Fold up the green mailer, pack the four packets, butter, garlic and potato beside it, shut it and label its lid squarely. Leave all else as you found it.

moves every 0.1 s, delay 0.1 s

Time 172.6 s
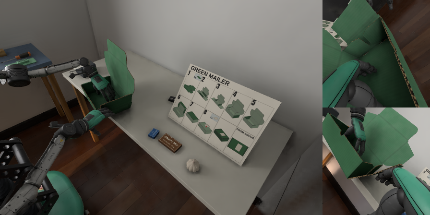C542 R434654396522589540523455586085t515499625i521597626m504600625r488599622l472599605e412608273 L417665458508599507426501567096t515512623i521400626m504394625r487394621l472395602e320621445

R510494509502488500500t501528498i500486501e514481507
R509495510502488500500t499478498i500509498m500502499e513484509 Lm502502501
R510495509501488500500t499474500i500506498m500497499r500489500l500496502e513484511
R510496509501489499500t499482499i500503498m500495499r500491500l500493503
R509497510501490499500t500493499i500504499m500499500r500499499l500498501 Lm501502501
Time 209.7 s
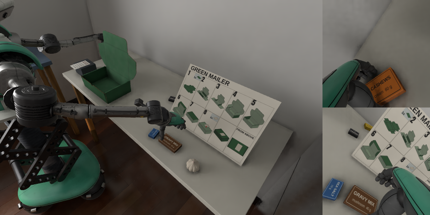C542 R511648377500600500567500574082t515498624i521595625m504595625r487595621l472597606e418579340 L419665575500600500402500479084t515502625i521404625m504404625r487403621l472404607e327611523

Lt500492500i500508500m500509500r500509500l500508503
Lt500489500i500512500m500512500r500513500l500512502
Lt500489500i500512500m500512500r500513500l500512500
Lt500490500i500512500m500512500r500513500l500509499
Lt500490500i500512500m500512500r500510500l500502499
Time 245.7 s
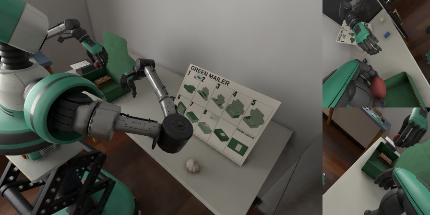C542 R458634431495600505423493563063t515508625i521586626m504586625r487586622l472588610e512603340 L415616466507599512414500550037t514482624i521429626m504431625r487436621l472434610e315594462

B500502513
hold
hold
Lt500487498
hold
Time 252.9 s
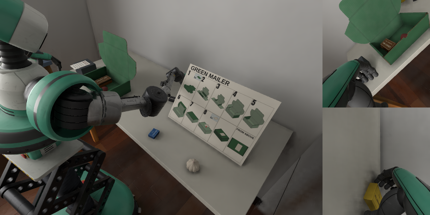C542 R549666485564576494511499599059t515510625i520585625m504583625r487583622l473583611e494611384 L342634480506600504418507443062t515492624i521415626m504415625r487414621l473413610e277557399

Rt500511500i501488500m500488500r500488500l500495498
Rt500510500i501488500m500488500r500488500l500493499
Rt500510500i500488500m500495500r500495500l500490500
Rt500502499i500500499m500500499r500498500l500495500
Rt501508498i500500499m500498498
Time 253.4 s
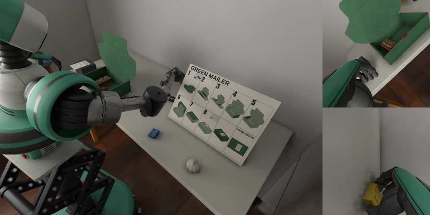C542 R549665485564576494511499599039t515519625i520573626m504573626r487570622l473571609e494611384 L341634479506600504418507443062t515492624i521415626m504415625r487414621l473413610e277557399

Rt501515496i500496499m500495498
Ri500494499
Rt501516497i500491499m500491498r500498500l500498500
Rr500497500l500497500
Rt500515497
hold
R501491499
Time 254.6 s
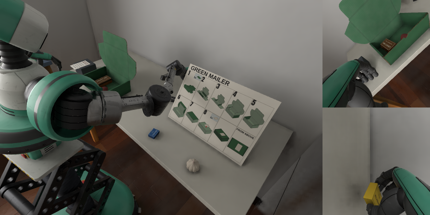C542 R549655484564576493511500599037t516521624i521573625m504573625r487567622l473569609e497608382 L342634479506600504418507443062t515492624i521415626m504415625r487414621l473413610e277557399

hold
R479495491499496499500e512501481
R456489481499493498500
R443488473499491497500
R440488471499490498500
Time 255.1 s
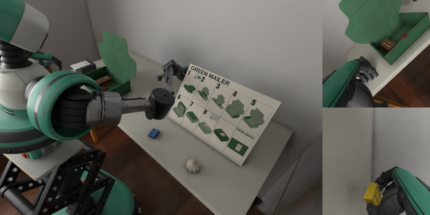C542 R538652480566575497504501600037t515521624i520573626m504573625r487567622l473569609e503609371 L342634480506600504418507443062t515492624i521415626m504415625r487414621l473413610e277557399

R437488470500490500500
R436488469501490501500e511499469
R436489470501490502500e508498474
R436490471501489503500e505499480
R434489475501489503500e502501487
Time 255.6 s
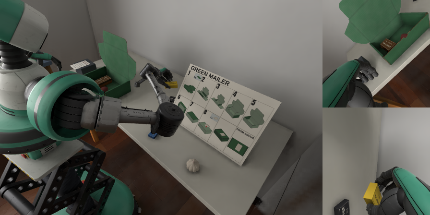C542 R505646464565575511485498599037t515521624i520573626m504573625r487567622l473569609e508610355 L342634480506600504418507443062t515492624i521415626m504415625r487414621l473413610e277557399

R432491480501489503500e499504496
R432490487502489504500e496506507
R431491493501488504500t499516496
R431490502501488503500
R432490510500488502500
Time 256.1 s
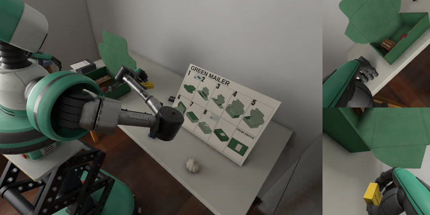C542 R469641457557578527465494593037t515521624i520573626m504573626r487567622l473569609e505614360 L342634479506600504418507443062t515492624i521415626m504415625r487414621l473413610e277557399

R434492518500488501500
R436492525499488501500t499511498i500495499m501493498e473504549
R439493532499488500500e470499550
R441495536499488499500t500513498i500494499m501492498e466497548
R443498539499488498500t500515497i500493499
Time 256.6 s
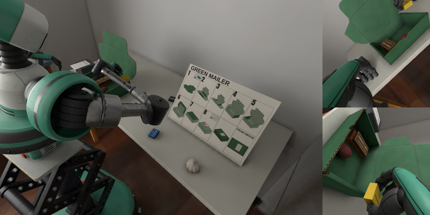C542 R435637469550579537446495584037t514520624i520573625m504573626r487567622l473569609e490616385 L342634480506600504418507443062t515492624i521415626m504415625r487414621l473413610e277557399

R445500542499488498500t500517497
R449505545500489498500
R453513545500489498500t501516496
R462524537500491498500i500492498m500491497e464495521
R474536526500494499500e477491514
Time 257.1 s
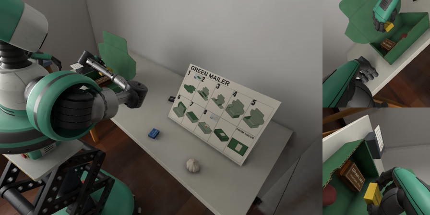C542 R407641492545577544430500572037t514521624i521573626m505573626r487567622l473569609e467613403 L342634480506600504418507443062t515492624i521415626m504415625r487414621l473413610e277557399

R488539515501497500500e490490509
R498534506e498497503
R501523501
hold
Rt501511498i500496499m500493498
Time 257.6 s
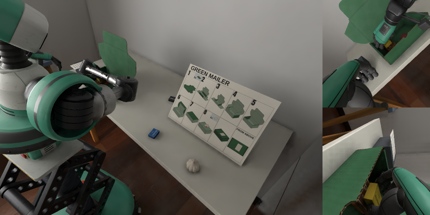C542 R402656497544577547427500569037t515520624i521572625m504572625r487567622l473569609e464611405 L342634480506600504418507443062t515492624i521415626m504415625r487414621l473413610e277557399

Rt501514498i500495500
Rt501512498i500496500m500494499
Rt500506499i500498499m500497499
Rt500500499i500500499m501500500
R501502500t500499500i500501500m500501500r500501500l500501500
Rt500499500i500502500m500502500r500502500l500502500
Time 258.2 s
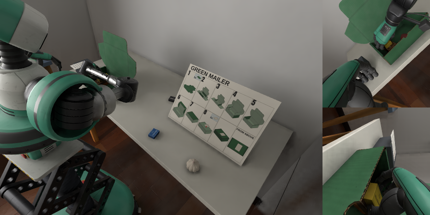C542 R402657497544577547427500569040t514519624i521574625m505573625r487567622l473569609e464612405 L342634480506600504418507443062t515492624i521415626m504415625r487414621l473413610e277557399

Rt500498500i500502500m500502500r500503500l500503500
Rt500497500i500503500m500503500r500504500l500504500
Ri500503500m500502500
hold
R500484500i500501500m500501500r500502500l500502500
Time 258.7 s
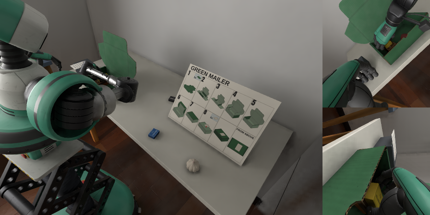C542 R402657497544577547427500569047t514516624i521578625m504577625r487571622l473573609e464612405 L342634480506600504418507443062t515492624i521415626m504415625r487414621l473413610e277557399

R500459500i500499500r500507500l500506500e506480506
R508448490498500501500t501495500i500505500m500506500r500512500l500509500e518471503
R520454474493499504500t501494500i500506500m500507500r500511500l500511500e532476493
R532470460490499506500e544488481
R540486450488498507500e550497470
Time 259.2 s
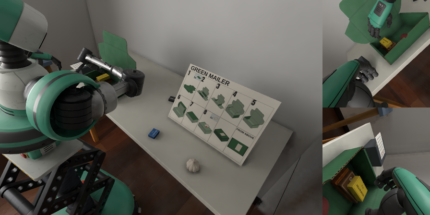C542 R409637488540582541427502568058t515510624i521583625m504583625r487584622l473586609e477602402 L341634480506600504418507443062t515492624i521415626m504415625r487414621l473413610e277557399

R544497445487498508500e552502460
R546501443488498508500e550502453
R545503443489497508500
R545504443491496508500
R545505443492496507500
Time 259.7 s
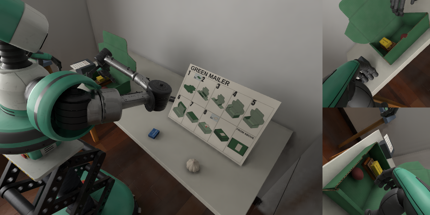C542 R432637458525593527422503563059t515509624i521584625m504584625r487585622l473587609e503603376 L342634480506600504418507443062t515492624i521415626m504415625r487414621l473413610e277557399

R546506442494496507500
R546506442495495507500
R546506442496495506500
R546506443496496505500
R546505443496496505500
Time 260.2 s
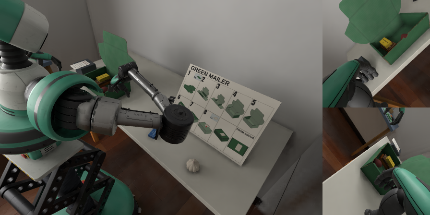C542 R456640428513597522417498556059t515509624i521584625m504584625r487585622l473587609e513596334 L342634480506600504418507443062t515492624i521415626m504415625r487414621l473413610e277557399

R546505444496496504500
R546505444495497503500
R546506445495497502500
R546508446495497501500e472468453
R543513451495498500500e476479468
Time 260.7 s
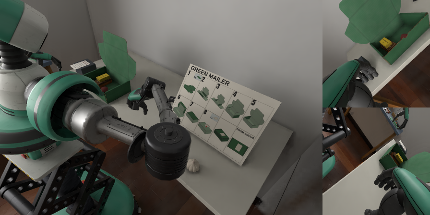C542 R480643399507598516414497551059t515509624i521584625m504584625r487585622l473587609e502577301 L342634479506600504418507443062t515492624i521415626m504415625r487414621l473413610e277557399

R537519460496498499500
R525518473496499499500
R512510488
R503502497499500500500
hold
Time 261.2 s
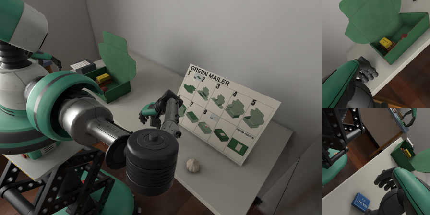C542 R490649388507599512413500549059t515509624i521584625m504584625r487585622l473587609e498573295 L342634480506600504418507443062t515492624i521415626m504415625r487414621l473413610e277557399

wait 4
R501500500
hold
hold
R500503499
R499521499
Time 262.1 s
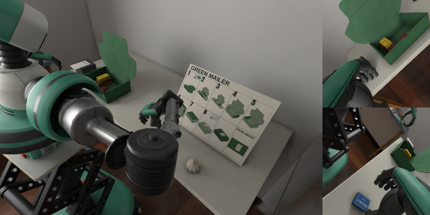C542 R491649387507599512413500549059t515509624i521584625m504584625r487585622l473587609e498573295 L342634480506600504418507443062t515492624i521415626m504415625r487414621l473413610e277557399

R498539500500501500500
R499543501
R501534502
R500519501
R500506500
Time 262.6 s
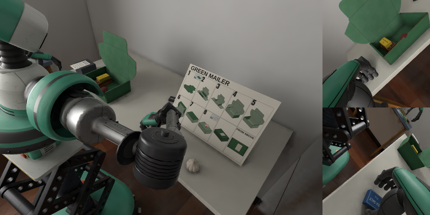C542 R490666388507599512413500550059t515509624i521583625m504584625r487585622l473587609e502577300 L342634480506600504418507443062t515492624i521415626m504415625r487414621l473413610e277557399

R500502499t500504500i500497501m500497500r501497500l500497500
R500502500t500510500i501491501m500492500r501492500l500491500
Rt500513500i501488500m500488500r500488500l500488500
Rt500512500i501488500m500488500r500488500l499488500
Rt500510500i500488500m500488500r500488500l500488500
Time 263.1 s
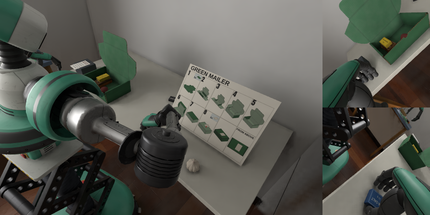C542 R490666388506599513413499550041t515520624i521578625m504574625r487575622l473576609e502578300 L341634480506600504418507443062t515492624i521415626m504415625r487414621l473413610e277557399

Rt500509500i500488500m500495500r500495500l500495500
Rt500498500i500492500m500499500r500497500l500498500
Rt500505499i500498499m500498499
Rt500512497i500496498m500495498r500497499
Rt501517496i500493498m500495498r500497499
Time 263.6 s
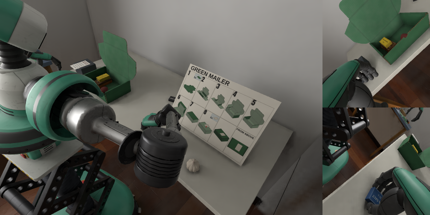C542 R490666388506599513413499550033t516524624i521573626m504569626r488567622l473569609e502578300 L341634480506600504418507443062t515492624i521415626m504415625r487414621l473413610e277557399

Rt500515496
Rt500516496i500490499m500492498l500498500
hold
Rl500498500
R502500499i500491498
R502481499
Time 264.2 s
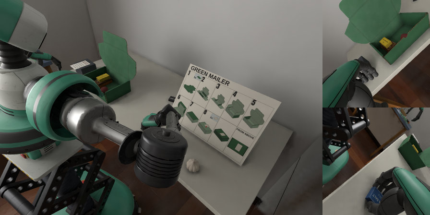C542 R490666388506599513413499550030t516526624i521572626m504569626r487567622l472567609e502577300 L341634479506600504418507443062t515492624i521415626m504415625r487414621l473413610e277557399

R501463499
R499469499
R499487499
R500498500t498513497i500494499m501493498
Rt498511497i500495499m501494498
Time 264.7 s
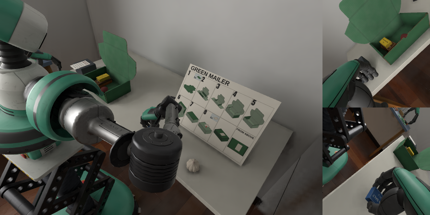C542 R490655388507599512414500550030t516525624i521572625m504569626r487566622l472566609e499574297 L341634479506600504418507443062t515492624i521415626m504415625r487414621l473413610e277557399

R498499504
R485494522500502500500r500498500
R470489543500503500500
R462487555500503500500t499513497
R461486558500504500500t499515496i500495499r500497499
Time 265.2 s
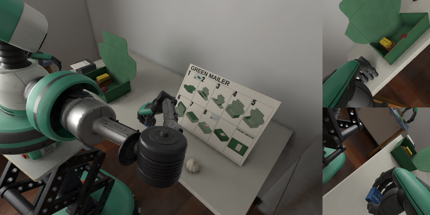C542 R482652400507599512415500552031t515524624i521571625m504569626r487566622l472566609e506582307 L342634479506600504418507443062t515492624i521415626m504415625r487414621l473413610e277557399

R461486558500504500500t500516496i500494499m500493498
R461485557501504500500t500517496i500493499e516532562
R461485557501504500500r501497499e511526567
R461485558501504500500
R461486558501504500500
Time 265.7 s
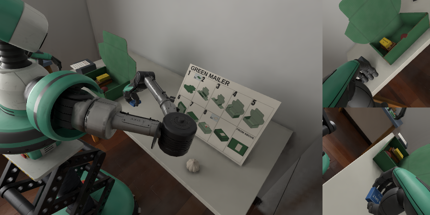C542 R462645430508599511419501558030t515525624i521571625m504569626r487566622l472566609e513598340 L342634479506600504418507443062t515492624i521415626m504415625r487414621l473413610e277557399

R461485558501504500500
R460486557501504500500
R460486557501504500500e477501567
R461488558501504500500e471496564
R461491558501504500500e466495560
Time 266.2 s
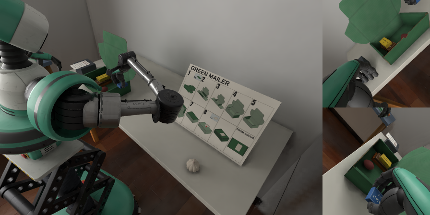C542 R441638460509599510423500564030t515525624i521571625m504569626r488566622l472566609e503601377 L342634480506600504418507443062t515492624i521415626m504415625r487414621l473413610e277557399

R461499557501504500500e461497554
R464509554501504500500
R474526540
R484542525
R494550511501501499500
